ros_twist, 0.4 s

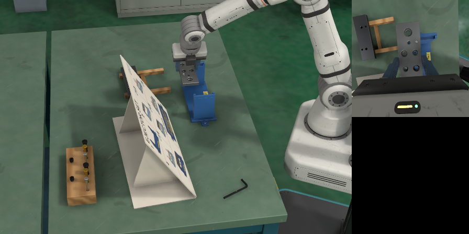R 569 48 983, 18 -33 -93, -88 -48 0, 56. Base. Camera 45 1618 2195, 25 -71 -66, -94 -35 1

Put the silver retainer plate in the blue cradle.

twist: {linear: {x: -0.072, y: 0.007, z: -0.011}, angular: {x: 0.00, y: 0.00, z: 0.00}}
gripper: {position: 0.046}
cmd_vel: {linear: {x: 0.000, y: 0.000}, angular: {z: 0.000}}
